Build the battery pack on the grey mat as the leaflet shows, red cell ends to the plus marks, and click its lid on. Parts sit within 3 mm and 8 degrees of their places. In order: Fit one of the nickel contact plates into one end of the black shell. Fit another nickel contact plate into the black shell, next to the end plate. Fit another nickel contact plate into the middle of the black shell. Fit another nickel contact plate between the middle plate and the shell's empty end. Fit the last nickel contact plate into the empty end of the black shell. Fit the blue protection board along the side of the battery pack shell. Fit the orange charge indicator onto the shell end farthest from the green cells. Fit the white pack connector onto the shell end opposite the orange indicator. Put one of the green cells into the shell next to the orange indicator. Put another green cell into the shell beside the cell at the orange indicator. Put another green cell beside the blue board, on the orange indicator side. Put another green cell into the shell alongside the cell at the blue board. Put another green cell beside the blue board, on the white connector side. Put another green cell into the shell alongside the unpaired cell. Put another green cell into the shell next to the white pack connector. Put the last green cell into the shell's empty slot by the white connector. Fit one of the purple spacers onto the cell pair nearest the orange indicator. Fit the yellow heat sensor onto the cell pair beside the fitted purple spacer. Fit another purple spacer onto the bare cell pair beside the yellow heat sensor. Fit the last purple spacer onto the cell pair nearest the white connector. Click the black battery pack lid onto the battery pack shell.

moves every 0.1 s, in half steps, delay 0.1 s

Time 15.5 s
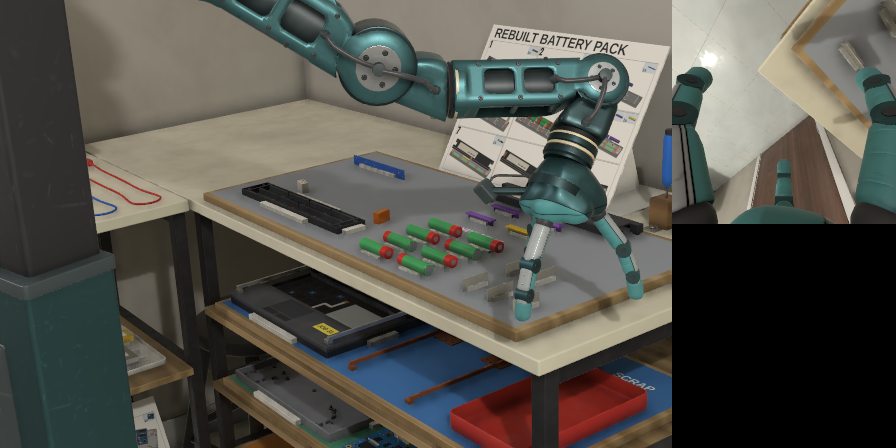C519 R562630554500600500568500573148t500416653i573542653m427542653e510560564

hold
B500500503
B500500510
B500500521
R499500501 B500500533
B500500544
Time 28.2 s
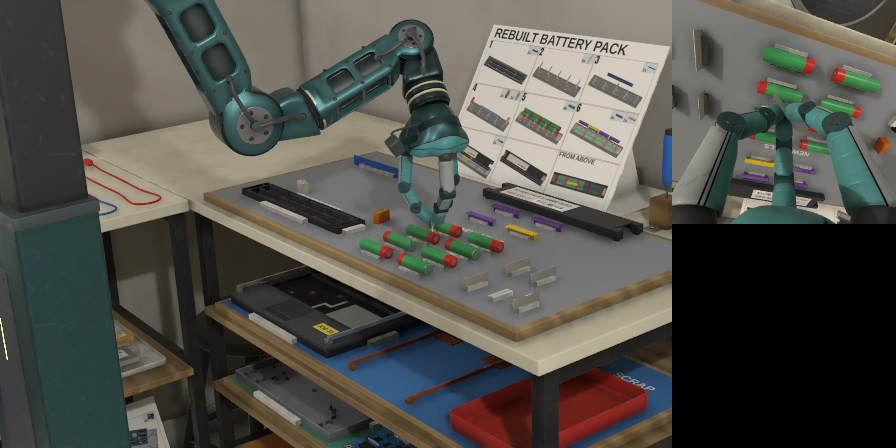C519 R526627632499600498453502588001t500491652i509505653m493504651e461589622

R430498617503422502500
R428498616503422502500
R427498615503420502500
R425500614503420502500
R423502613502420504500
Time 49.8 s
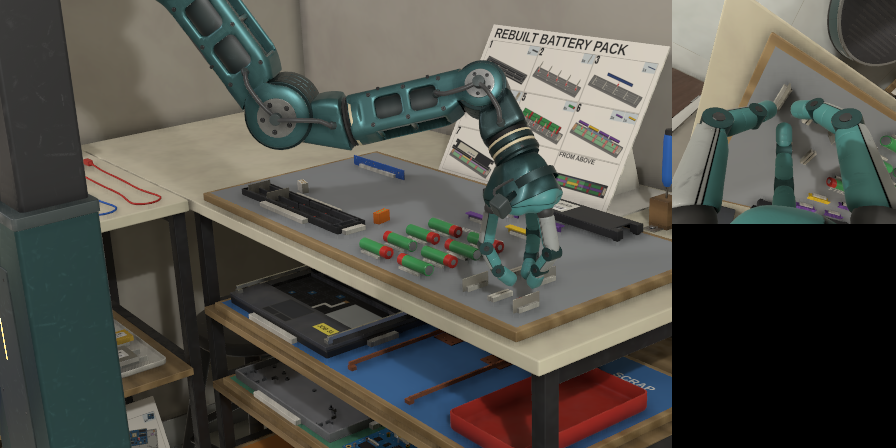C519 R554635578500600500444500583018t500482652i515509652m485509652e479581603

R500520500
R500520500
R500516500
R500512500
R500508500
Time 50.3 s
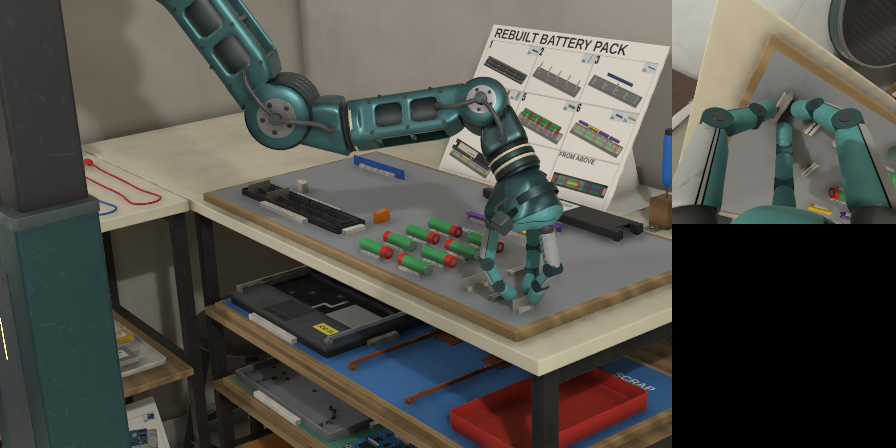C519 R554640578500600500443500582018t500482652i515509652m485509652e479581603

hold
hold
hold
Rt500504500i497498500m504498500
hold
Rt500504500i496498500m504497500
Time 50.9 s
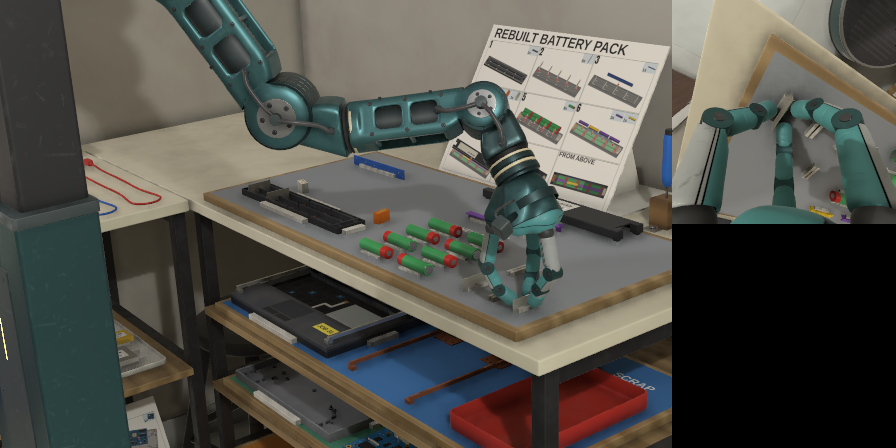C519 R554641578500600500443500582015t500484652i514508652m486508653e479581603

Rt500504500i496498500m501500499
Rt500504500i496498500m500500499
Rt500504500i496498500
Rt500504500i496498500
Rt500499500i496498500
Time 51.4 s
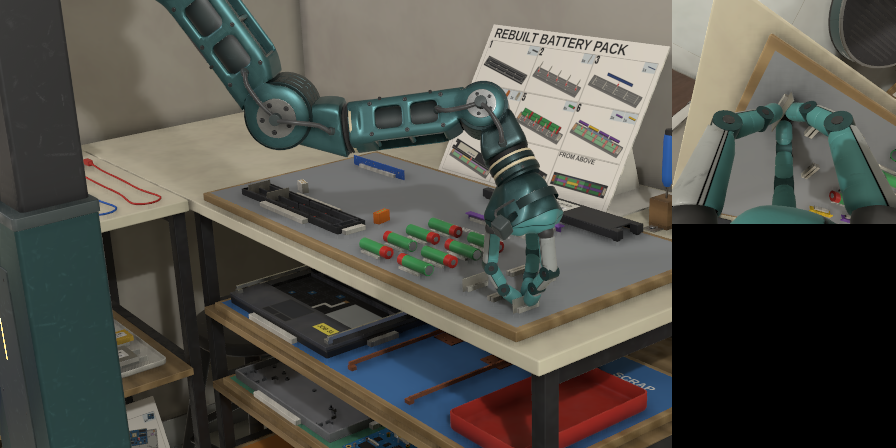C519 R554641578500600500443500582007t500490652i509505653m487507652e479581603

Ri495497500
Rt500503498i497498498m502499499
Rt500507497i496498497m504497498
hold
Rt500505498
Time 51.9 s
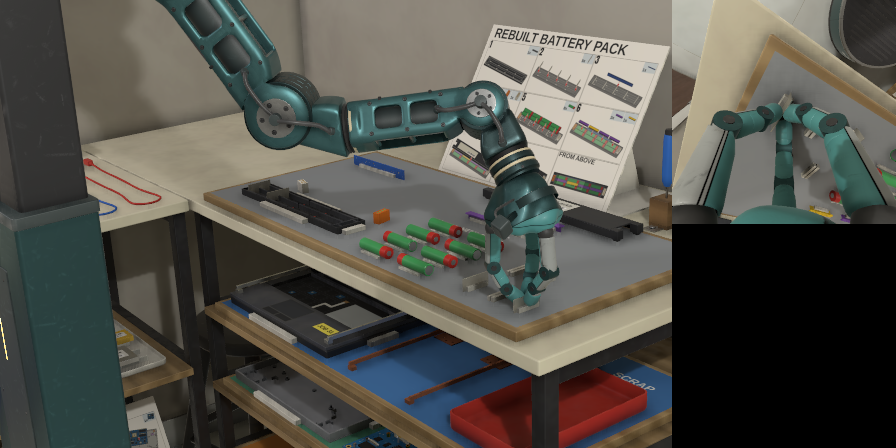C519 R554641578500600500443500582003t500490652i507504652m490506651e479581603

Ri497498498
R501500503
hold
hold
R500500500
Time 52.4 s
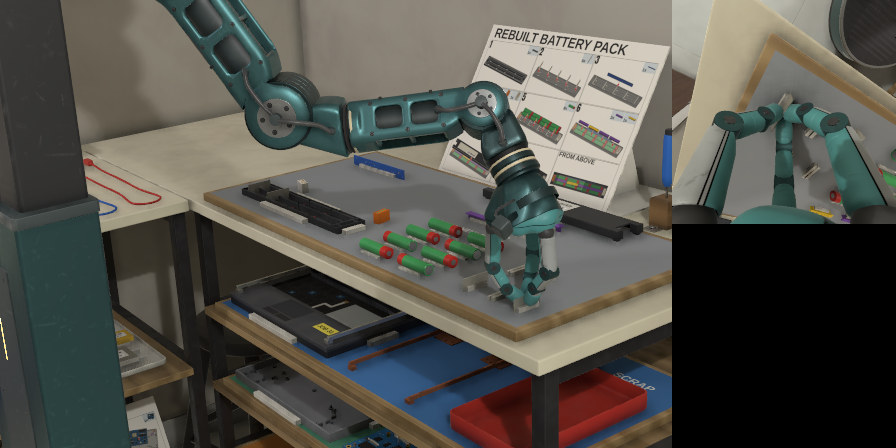C519 R555641578500600500443500582002t500490652i507504652m491505651e479581603

hold
R500488500i498497498
R500470500i498497498
R492458514500502500500i498497499m500499500
R478454536501508503500i498497499m500498500
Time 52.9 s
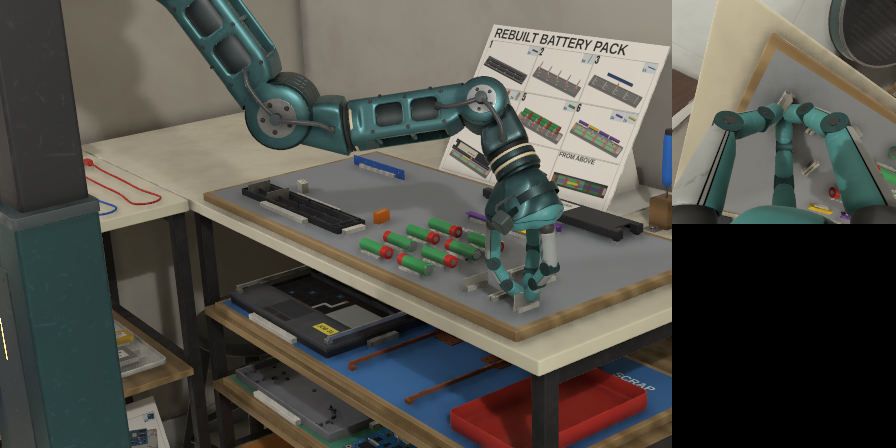C519 R555637578500600500443500582002t500490652i507504652m491505651e479582604

R462462568500514504500i498497499m500498500
R447474596498520503500i498497498m500498499
R434488614500524500500i498497498m500498499
R430492621503528495500i499497498m500498499
R430494621509532489500i499497499m500498500
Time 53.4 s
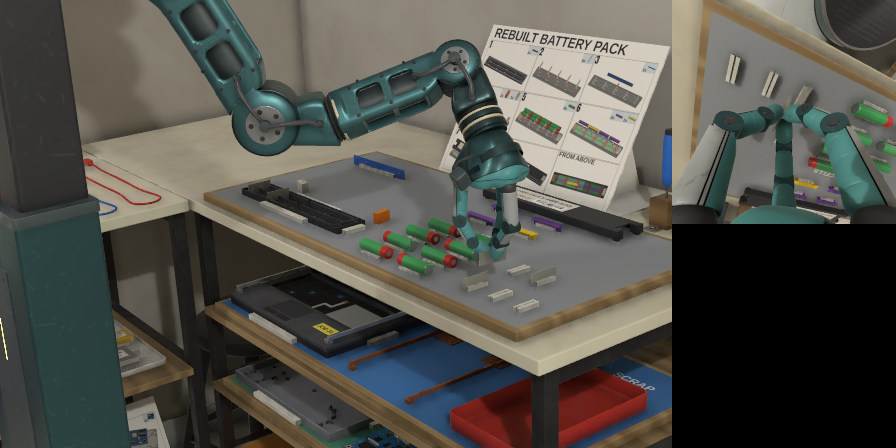C519 R542630600500600500457500590002t500490652i507504652m491505650e469587613

R430496621516534484500i499497499m500498500
R430498621525540478500i499497499m500498499
R431500619534544474500i499497499m500498499
R434502614543550475500i499497499m500498499
R438502603549552476500i499497499m500498500
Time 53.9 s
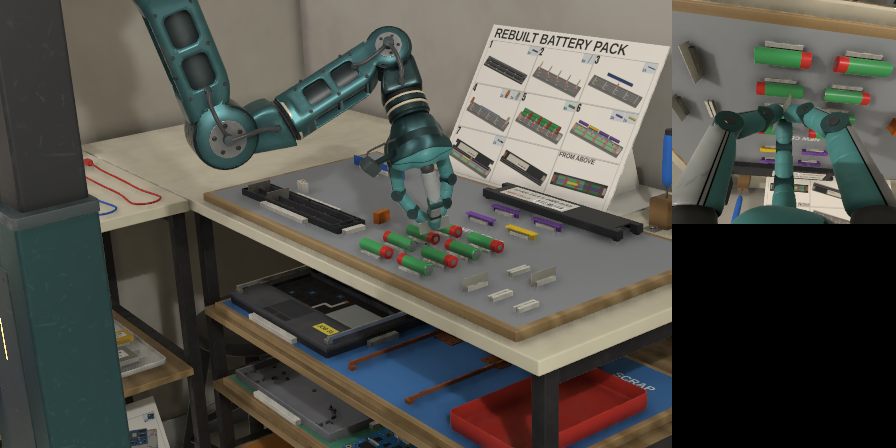C519 R525629631522596516489487598003t500490652i507504652m491505650e450592616

R444502593552554480500i499497499m500498500
R448502583552554487500i499497499m500498500
R452504576553556497500i499497499m500498500
R455504571552558503500i499497499m500498499
R457502568549562511500i499497499m500498499
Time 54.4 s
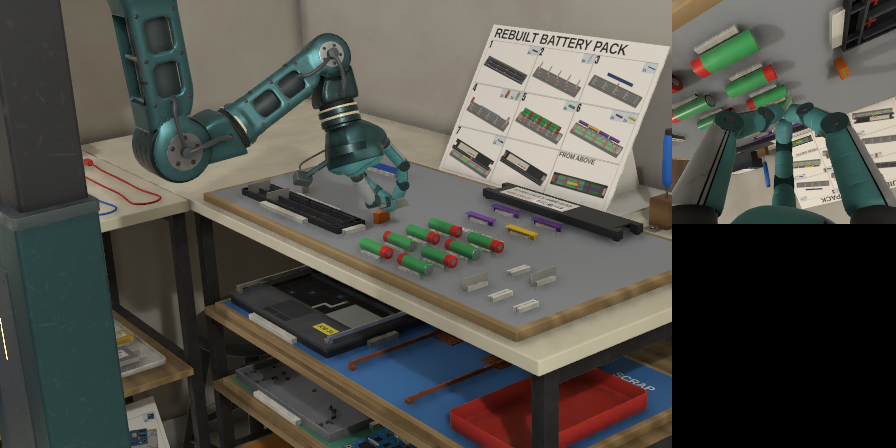C519 R512629654547580538529446579003t500490652i507504652m491505651e437593611

R456502565545562518500i499497499m500498499
R459502561541564525500i499497499m500498500
R460502560536564529500i499497499m500498500
R460502560531564535500i499497499m500498500
R458502559526566539500i499497499m500498500
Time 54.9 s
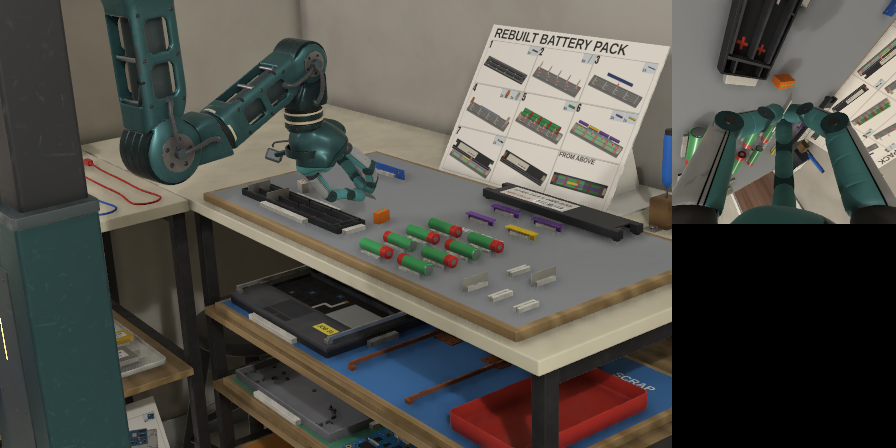C519 R502629669555576535571435527003t500490652i507504652m491505650e437593611

R458502559522566541500i499497499m500498499
R455502559518568544500i499497499m500498499
R455504559513570548500i499497499m500498499
R453504558508572549500i499497499m500498500
R453504558504574551500i499497499m500498500
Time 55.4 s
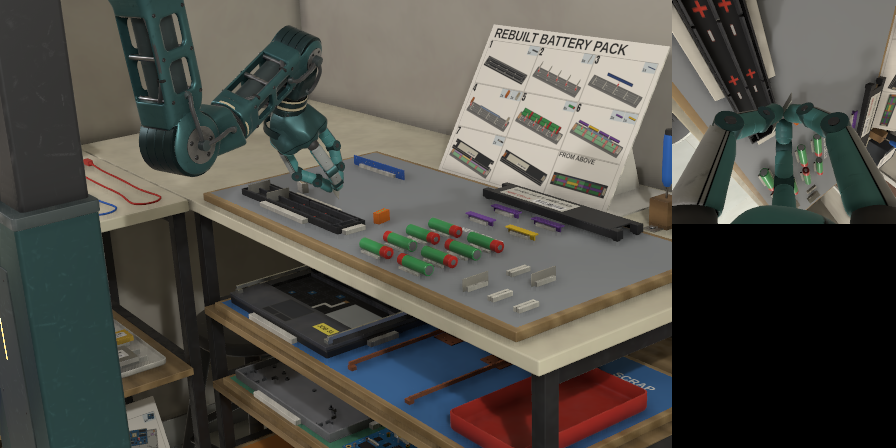C519 R490630684540590517589466469003t500490652i507504652m491505650e444592620

R453506558501574552500i499497499m500498500
R460508551498568550500i499497499m500498500
R465510542495560544500i499497499m500498499
R474516528497544533500i499497499m500498499
R485528514499524518500i499497499m500498499
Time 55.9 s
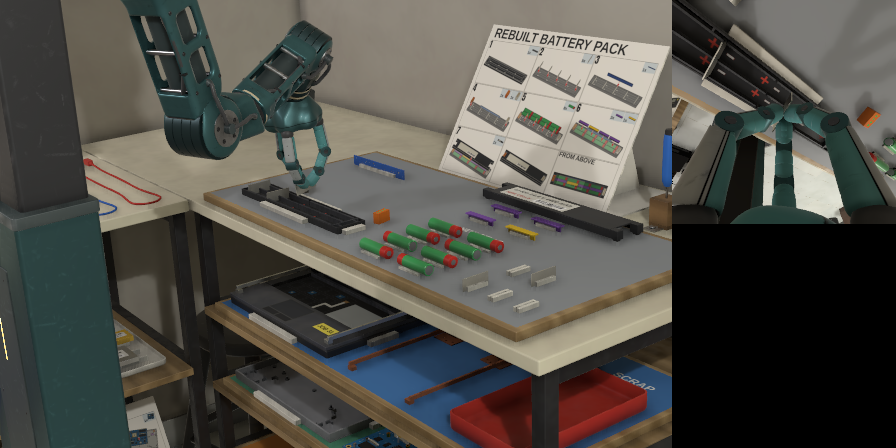C519 R479632696505600500562497421003t500490652i507504652m491505650e450590630

R494528506i499497499m500498500
R499516502500502500500i499497499m500498500
R500506500500500500500i499497499m500498500
Ri499497499m500498500
Ri499497499m500498499
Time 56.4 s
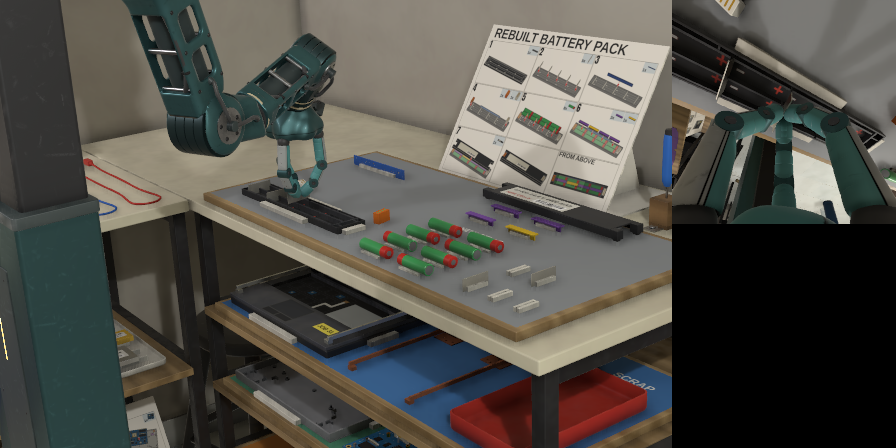C519 R477637697500600500556500417003t500490652i507504652m491505651e450590630

R502500501502504504500i499497499m500498499
R504500500505510510500i499497499m500498499
R504504500505512510500i499497499m500498500
R503506499i499497499m500498500
R498506499i499497499m500498500
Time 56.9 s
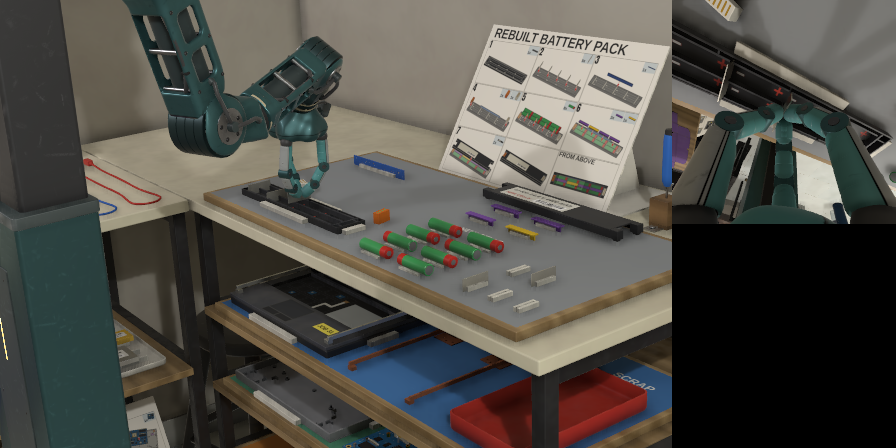C519 R478637697495600503551505414003t500490652i507504652m491505650e450590629

Ri499497499m500498499
Ri499497499m500498499
Ri499497499m500498500
Ri499497499m500498500
R502502501i499497499m500498500
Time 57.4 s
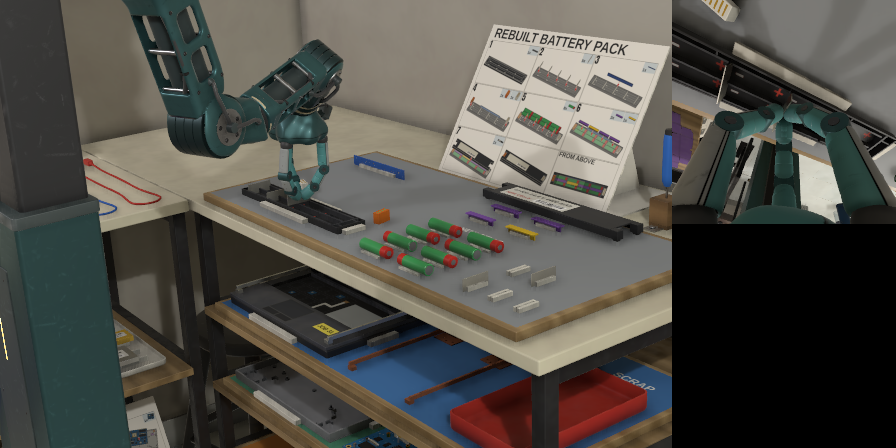C519 R477638697495600503551505414003t500490652i507504652m491505650e450590628

R502504501i499497499m500498499
R500506500i499497499m500498499
R498506499i499497499m500498499
R497506498i499497499m500498500
R497504498i499497499m500498500
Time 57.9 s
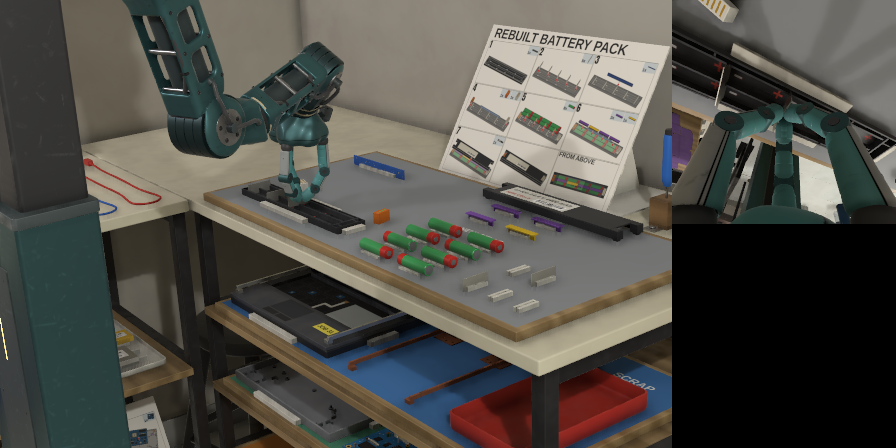C519 R477639697495600503551505414003t500490652i507504652m491505650e450590628

Ri499497499m500498500
R498502499i499497499m500498499
Ri499497499m500498499
Ri499497499m500498500
Ri499497499m500498500
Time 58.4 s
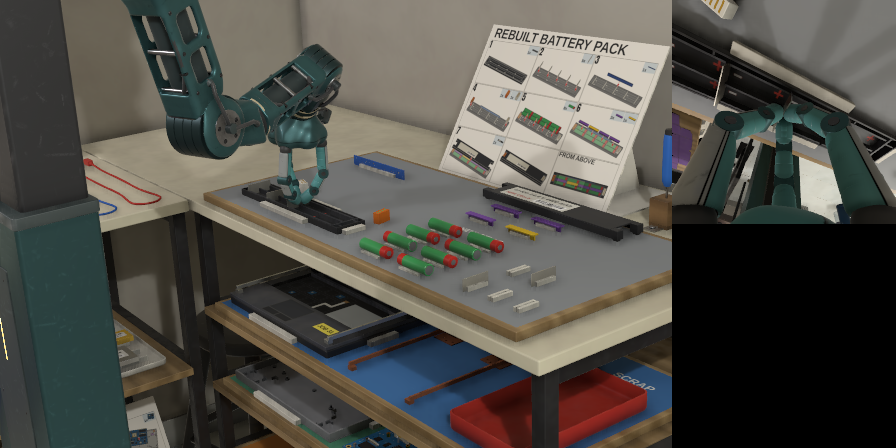C519 R477640697495600503551505414003t500490652i507504652m491505650e449590628

Rt500502499i500498499m500499500
Rt500501500i499500500
Rt500499500i501501500m499501500
Rt500498500i502501500m498501500
Rt500498500i502501500m497502500
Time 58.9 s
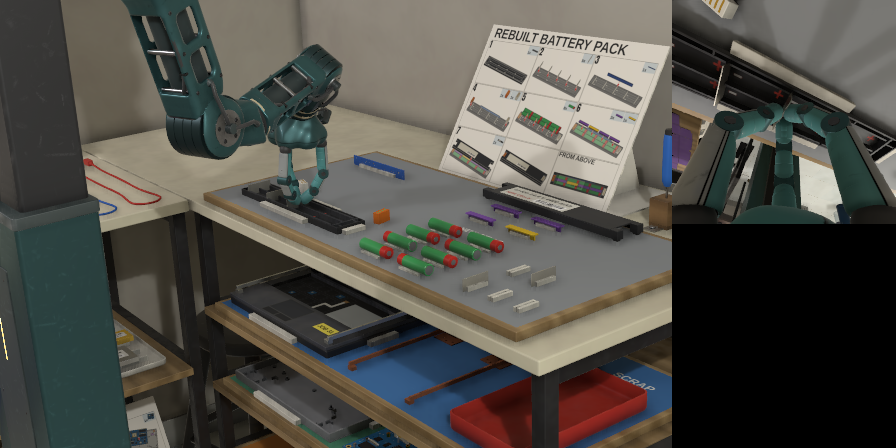C519 R477640697495600503551505414004t500489653i508504652m490506650e449590628

Rt500497500i503502500m497502500
Rt500496500i504502500m497502500
Ri505503500m498501501
hold
Rm500500502
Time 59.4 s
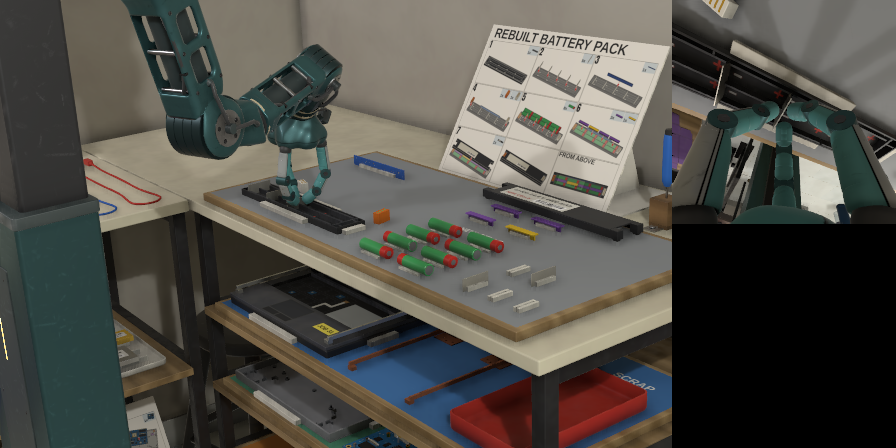C519 R477640697495600503551505414014t500484653i513507652m486508651e449590628

Rm500500501
hold
hold
R500478500t500499500i501500500m499501500
R505460499
R536460494497496501500
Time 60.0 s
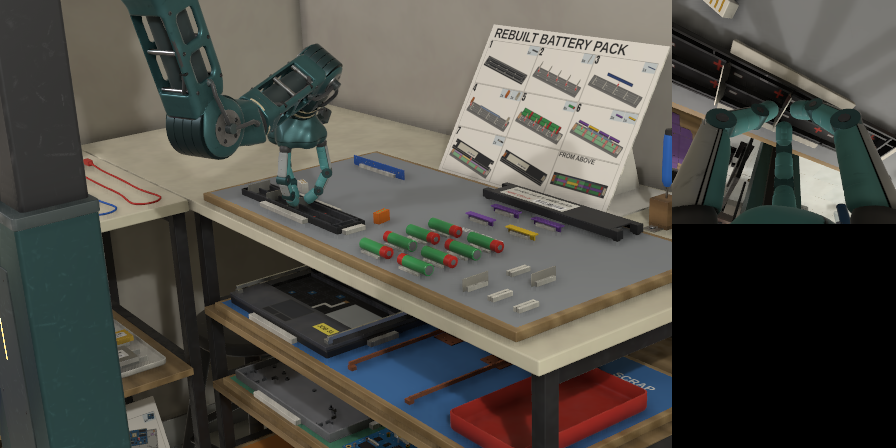C519 R477637697495600503551505414017t500483653i515508652m486508652e450590628

R572472485493488503500
R608482479491482507500
R629490472491478507500
R638494464494476506500
R635496457496474502500
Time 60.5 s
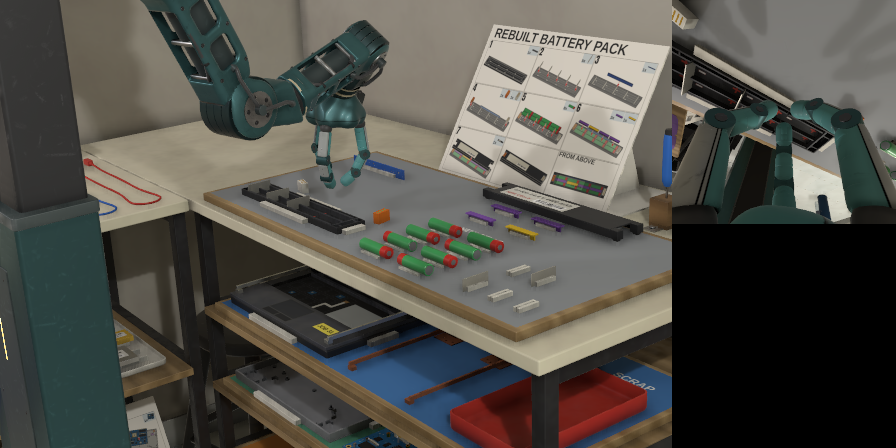C519 R500631692491600497562503422018t500483653i515509652m485509652e470582638

R629496449500470500500
R625496444502466497500
R620498437503460490500
R615498429502452485500
R600500422504440481500
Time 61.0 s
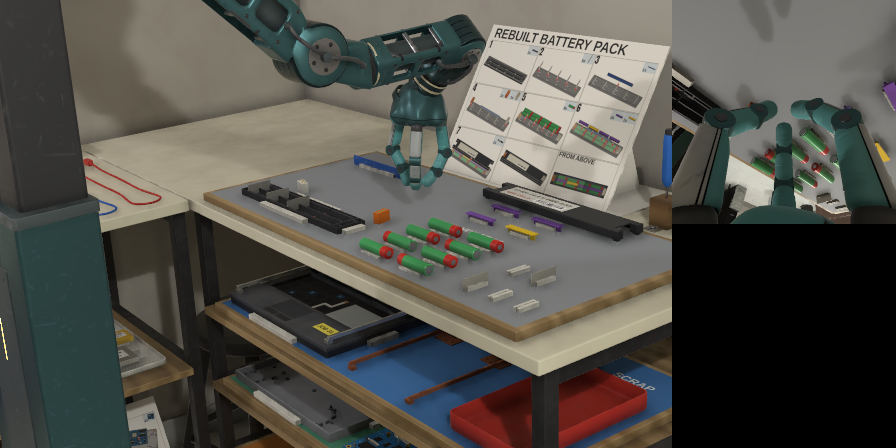C519 R533631677495600496583502444018t500483653i515509652m485509652e494563640

R588498420505432480500
R572500419504424481500
R560498419503422483500
R547500421504420486500
R542502422504418489500
